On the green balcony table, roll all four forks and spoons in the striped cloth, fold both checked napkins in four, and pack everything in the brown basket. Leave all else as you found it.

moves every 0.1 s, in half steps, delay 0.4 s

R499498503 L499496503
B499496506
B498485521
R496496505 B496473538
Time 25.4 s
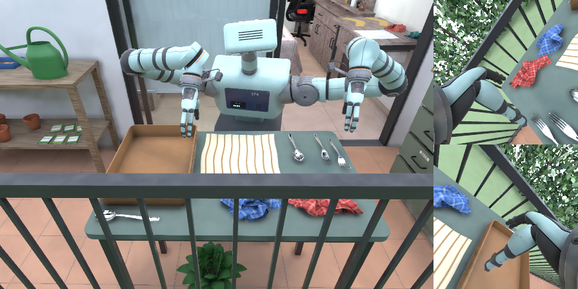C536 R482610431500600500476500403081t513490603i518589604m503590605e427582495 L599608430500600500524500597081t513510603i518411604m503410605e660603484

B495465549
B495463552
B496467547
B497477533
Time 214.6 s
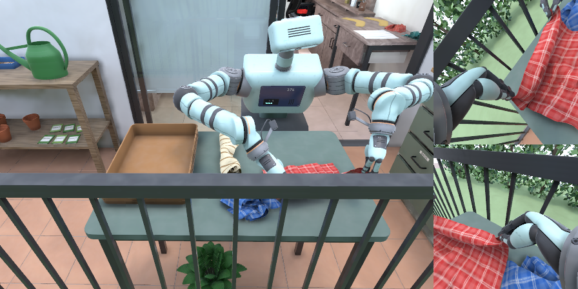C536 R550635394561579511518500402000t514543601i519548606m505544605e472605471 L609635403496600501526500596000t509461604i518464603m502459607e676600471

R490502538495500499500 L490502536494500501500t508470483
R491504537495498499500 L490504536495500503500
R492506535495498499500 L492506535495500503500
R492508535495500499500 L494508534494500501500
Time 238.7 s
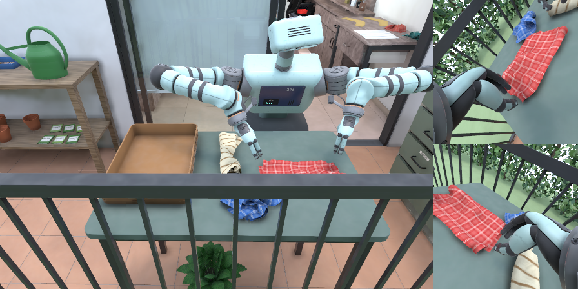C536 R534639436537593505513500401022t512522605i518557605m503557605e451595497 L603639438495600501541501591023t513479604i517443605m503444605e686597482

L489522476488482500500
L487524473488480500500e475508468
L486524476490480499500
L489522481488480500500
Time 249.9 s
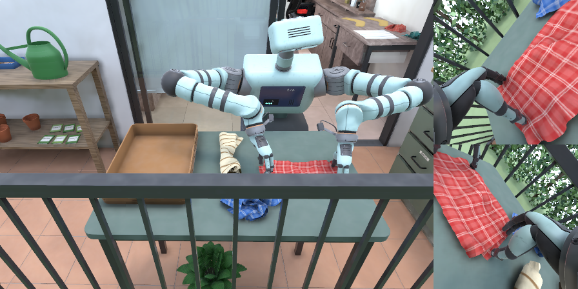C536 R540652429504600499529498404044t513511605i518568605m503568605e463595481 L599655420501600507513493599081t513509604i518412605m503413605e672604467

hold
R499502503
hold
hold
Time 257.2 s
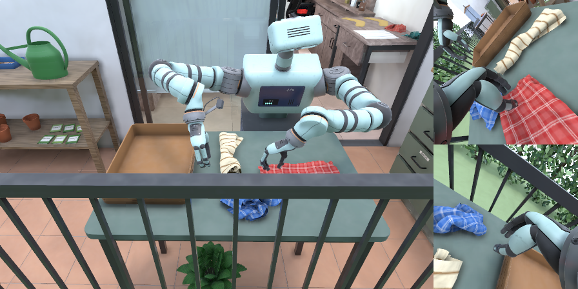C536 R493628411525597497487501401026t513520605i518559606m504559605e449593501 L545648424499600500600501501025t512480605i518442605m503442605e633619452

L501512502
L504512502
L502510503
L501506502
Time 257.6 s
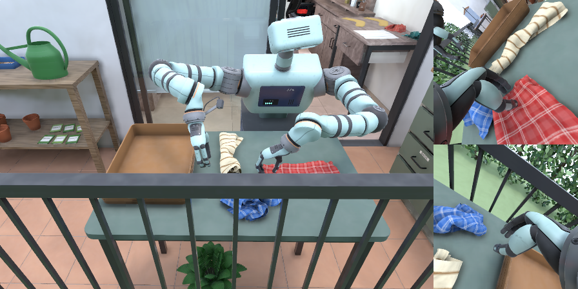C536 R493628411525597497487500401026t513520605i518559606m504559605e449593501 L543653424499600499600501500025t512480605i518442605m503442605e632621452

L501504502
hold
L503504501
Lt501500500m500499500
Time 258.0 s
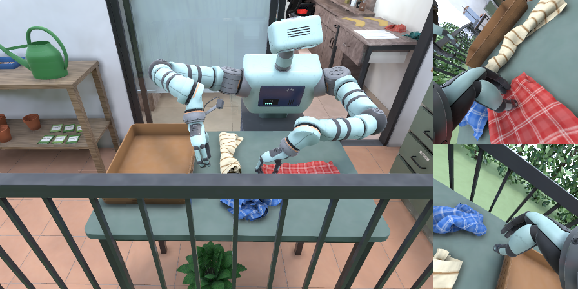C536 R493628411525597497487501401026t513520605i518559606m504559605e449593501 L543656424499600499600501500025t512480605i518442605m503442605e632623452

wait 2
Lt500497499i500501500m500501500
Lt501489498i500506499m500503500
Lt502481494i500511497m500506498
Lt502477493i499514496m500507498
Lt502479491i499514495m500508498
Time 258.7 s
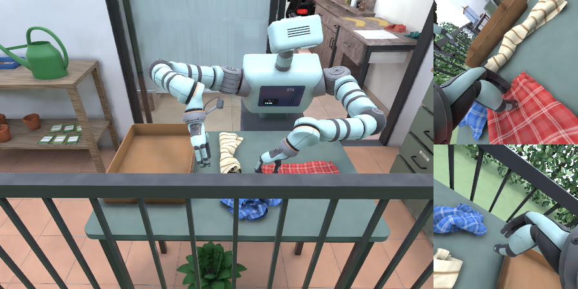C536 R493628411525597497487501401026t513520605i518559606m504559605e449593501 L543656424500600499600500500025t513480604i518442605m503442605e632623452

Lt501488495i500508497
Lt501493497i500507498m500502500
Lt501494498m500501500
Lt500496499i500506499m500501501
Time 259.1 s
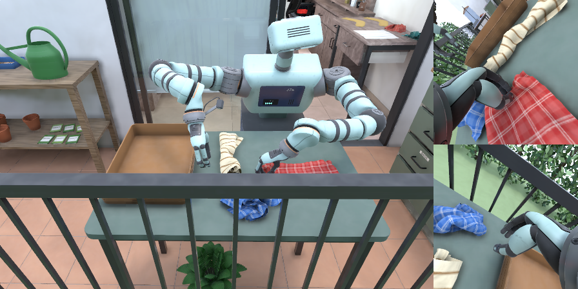C536 R493628411525597497487501401026t513520605i518559606m504559605e449593501 L543657424499600499600501500001t514463600i517451603m503448603e632623452

Lt501491497i500509498m500503500
hold
Lt502483492i499514494m501506498
Li499514494
Lt502480490i499517493m500506498
Lt502479489i499517492m500507497
Li498518492
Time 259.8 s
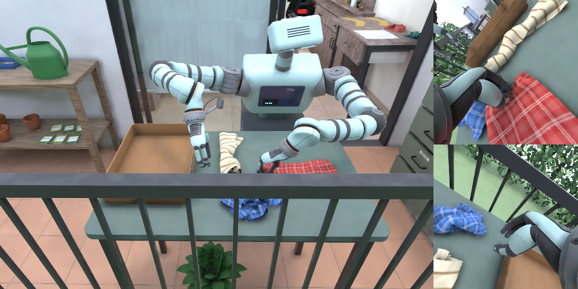C536 R493628411525597497487500401026t513520605i518559606m504559605e449593501 L543657424499600499600501500000t514463601i518451604m503452603e632623452

Lt503481490m500507497
hold
Lt506481490i501518492
Lm502509496
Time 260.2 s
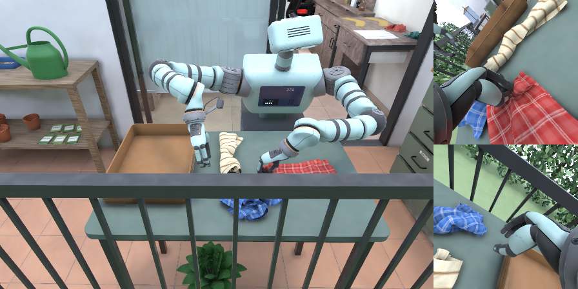C536 R493628411525597497487501401026t513520605i518559606m504559605e449593501 L543657424499600499600501500000t512459600i520454604m504454603e632623452

Lt508480489
hold
hold
hold
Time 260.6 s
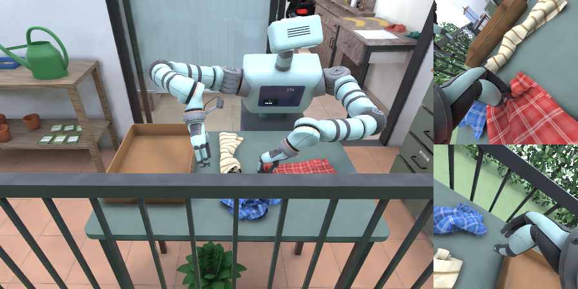C536 R493628411525597497487500401026t513520605i518559606m504559605e449593501 L543657424499600499600501500000t509459601i517455604m503453604e632623452

L504496502502502499500i499516492
L505490504
L506484503m500510495
L508480502
L508480502t507480488i500516492
L508478502
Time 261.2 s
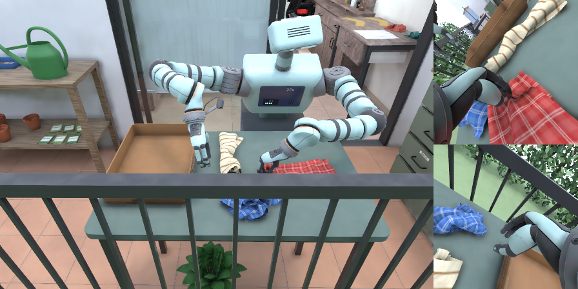C536 R493628411525597497487501401026t513520605i518559606m504559605e449593501 L543656424499600500600501499000t510459601i517455604m504452605e632623452

L510476501501500502500
L512478500t507479488
L508486502
Lm500510495
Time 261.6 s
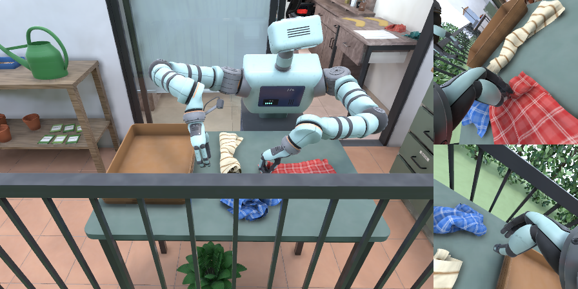C536 R493628411525597497487500401026t513520605i518559606m504559605e449593501 L544653424500600500600500499000t510459601i517456604m504452605e633620452

hold
hold
Lm499511495
hold
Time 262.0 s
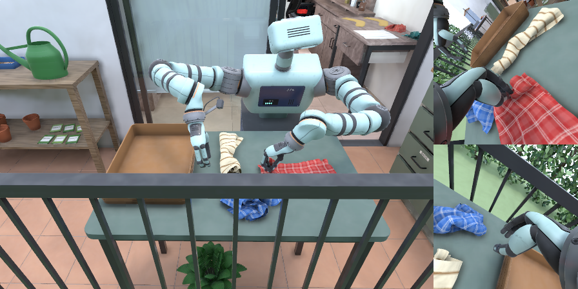C536 R493628411525597497487501401026t513520605i518559606m504559605e449593501 L546649424499600500600501499000t509459601i517457604m504452605e634619452

Lm500511495
hold
hold
hold
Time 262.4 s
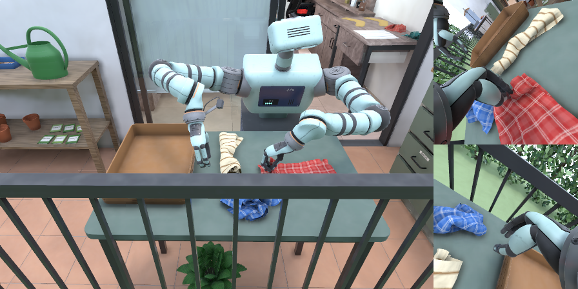C536 R493628411525597497487501401026t513520605i518559606m504559605e449593501 L546649424499600500600501499000t509459601i517457604m503453605e634619452

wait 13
L497502502
L492508502
L492512502
L492510502499500503500
L492506502
L493502504
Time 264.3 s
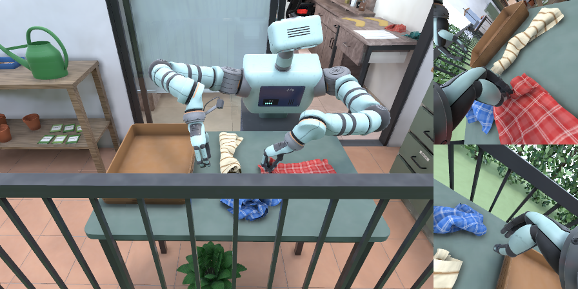C536 R493628411525597497487500401026t513520605i518559606m504559605e449593501 L545650424499600500600501499000t509459601i517457604m503453605e633620452

L495500503t506486493i500511495m501508496
L497498502t505500500i501501499m501502499
Lt504512503i501493501m500497500
L499496503t504512504i501493502m500498500
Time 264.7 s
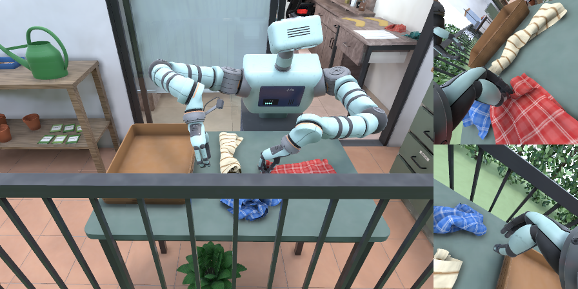C536 R493628411525597497487501401026t513520605i518559606m504559605e449593501 L543653424498600500600502499000t509459601i517457604m503453605e632622452

L499496503t505517504i500489502m500494500
L499496503t502509502i500495501m500497500
L499496503t500507500i500494500m500494500
L499496503t499501500i500499500m500499500
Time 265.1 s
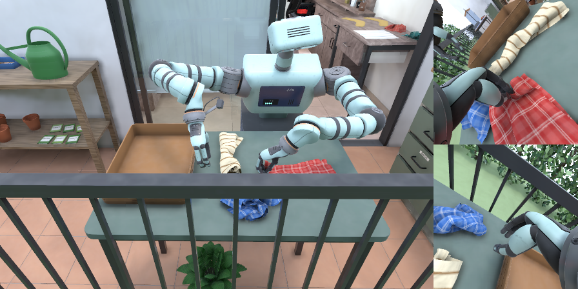C536 R493628411525597497487501401026t513520605i518559606m504559605e449593501 L542653424498600500600502499000t510464602i518453604m504451605e631622452

L499498503t499504500i500495500m500495500
L499498503t499501500i500499500m500498500
L499496503t500506500i500494500m500494500
L499496503t500501500i500499500m500499500
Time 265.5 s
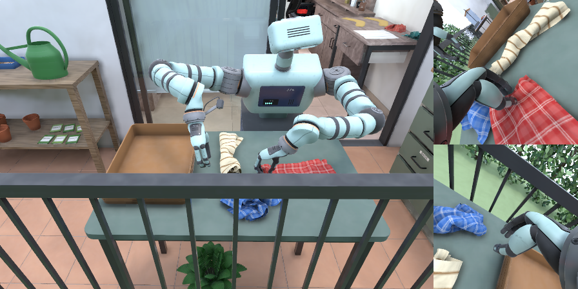C536 R493628411525597497487501401026t513520605i518559606m504559605e449593501 L541653424498600500600502499018t513476605i518445606m503446605e630622452

L499496503t500506500i500494500m500494500
L498496504t500505500m500495500
L498496508
L498496513
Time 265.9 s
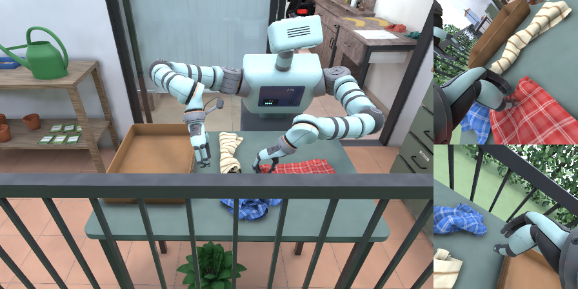C536 R493628411525597497487501401026t513520605i518559606m504559605e449593501 L540653425498600500600502499026t513480605i518441606m503442605e630622452

L497494515
L497494515
L499498510
L500500504
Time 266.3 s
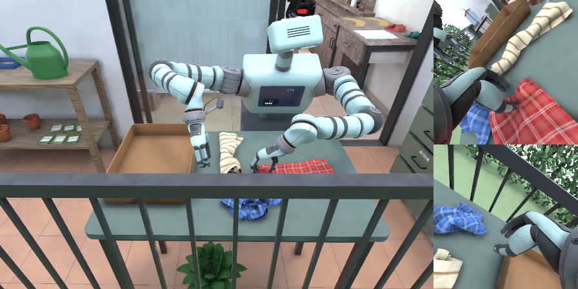C536 R493628411525597497487501401026t513520605i518559606m504559605e449593501 L539653426498600500600502499035t513484605i518437606m503437605e630621452

L502504503
L504510502
L504512502
L501512502
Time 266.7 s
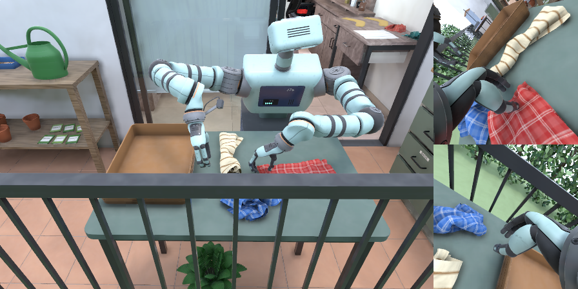C536 R493628411525597497487500401026t513520605i518559606m504559605e449593501 L539653428498600500600502499036t512485605i518437606m503436605e630621452

L501506502
hold
hold
L503492501
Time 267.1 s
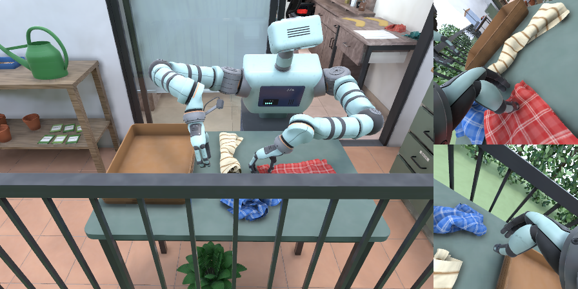C536 R493628411525597497487501401026t513520605i518559606m504559605e449593501 L539656428498600500600502499036t512485605i518437606m503436605e630623452

L503484501t500501500i500499500m500499500
L504486502t500502500i500498500m500498500
L506492503t500501500i500499500m500499500
L510496501t500503500i500497500m500497500
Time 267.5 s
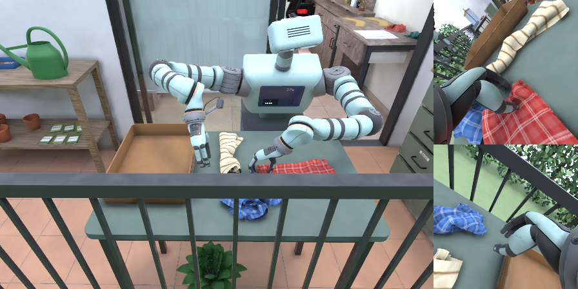C536 R493628411525597497487501401026t513520605i518559606m504559605e449593501 L539656428498600500600502499036t512485605i518437606m503436605e630623452

L509496499t500502500i500498500m500499500
L507498500t500505500i500495500m500496500
L507498500
L505500501
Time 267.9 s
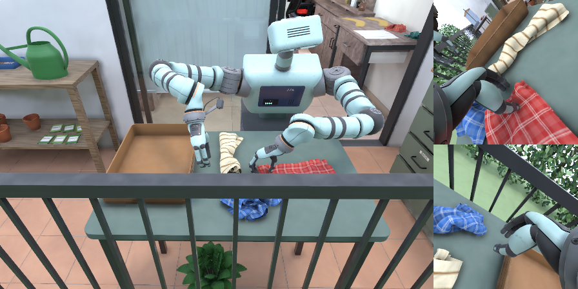C536 R493628411525597497487500401026t513520605i518559606m504559605e449593501 L540654427498600500600502499039t512486605i518435606m503435605e631622452

hold
L502502503
L502506503
L501508502
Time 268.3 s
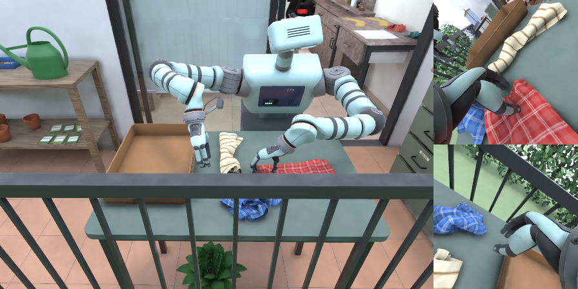C536 R493628411525597497487501401026t513520605i518559606m504559605e449593501 L541655427498600500600502499047t512491605i518430606m503431605e631623452

L501508502
hold
Lt501499500
L503506501
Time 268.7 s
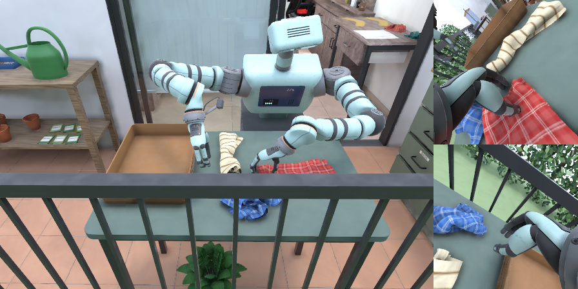C536 R493628411525597497487500401026t513520605i518559606m504559605e449593501 L541656427498600500600502499048t512491605i518430606m503431605e631624452

hold
L503506501500500500500
L501506502499500498500
L501506502500500496500t501498500i500502500m500501500
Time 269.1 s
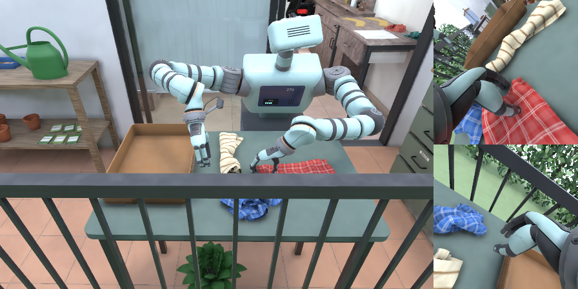C536 R493628411525597497487500401026t513520605i518559606m504559605e449593501 L541656427498600500600502499048t512492605i518430606m503431605e631623452

Lt501494500i500503500m500502500
Lt501485498i500509499m500505499
Lt502477496i499515498m500508499
L505506501499500498500t501482497i499513498m500507499
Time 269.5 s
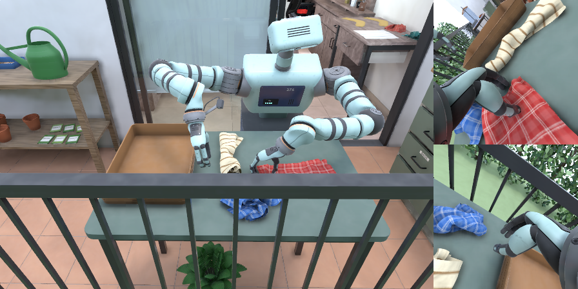C536 R493628411525597497487500401026t513520605i518559606m504559605e449593501 L541656427501600500600499499048t512491604i518430606m503431605e630623452

Lt500508501i500499500m500499500
L507504500t499513503i501497501m500498501
L510504501t499512502i501495501
L508504502t499505501i500499501m500501501
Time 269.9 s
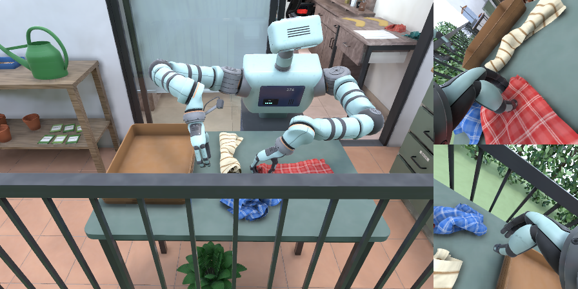C536 R493628411525597497487501401026t513520605i518559606m504559605e449593501 L540657427501600500600499499021t514472602i517439604m503438604e630623452

L508504502t500504501m500502501
L510504501t500501500i500502500m500503500
L510504501t500497500m500501500
L512504500t501489498i500508499m500504499
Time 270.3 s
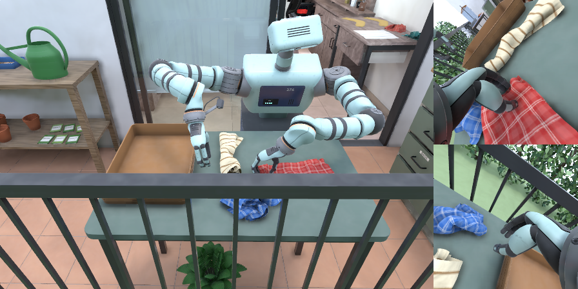C536 R493628411525597497487500401026t513520605i518559606m504559605e449593501 L541656427501600500600499499033t513482604i518436605m503435605e631623452

L512504500t502480495i500513497m500506498
L510504501t503472489i499520494m500510497
Lt503476489i499518494m500510497
L505500501t502485493i500512496m500508498
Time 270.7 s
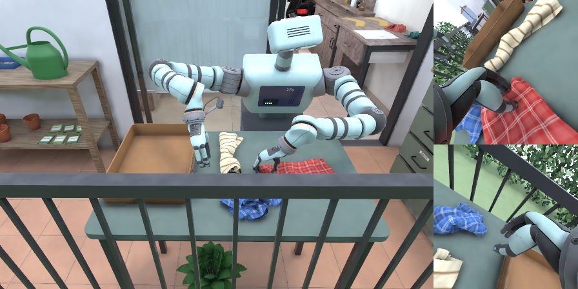C536 R493628411525597497487500401026t513520605i518559606m504559605e449593501 L543656427501600500600499499029t513479604i518437605m503437605e633623452

Lt501488495m500505499
L504498502i500513496m500504500
L504500502t501492497i499512497e500496500
L504500502t500496499i499510497m500502500
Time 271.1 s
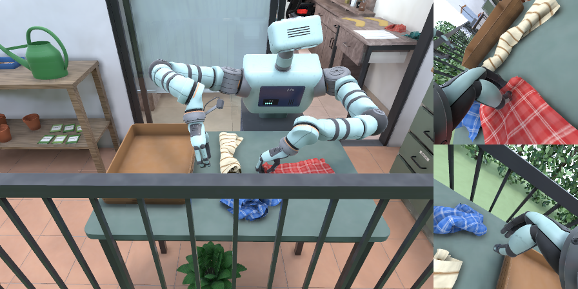C536 R493628411525597497487500401026t513520605i518559606m504559605e449593501 L544657427501600500600499499000t514460598i517449603m503448602e634623452

Lt499500501i500506499m500500501
Lt499502502i500504499
Lt499505503i500503500m500499501
Lt499505503i500501500
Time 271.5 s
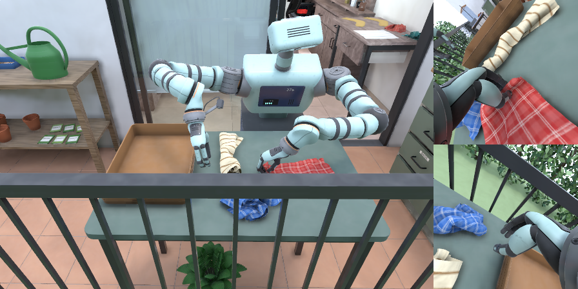C536 R493628411525597497487500401026t513520605i518559606m504559605e449593501 L544657427501600500600499499000t515460599i517449604m503450603e634622452

Lt499505502m500499501
Li500500501
Lt500504501i500499501
hold
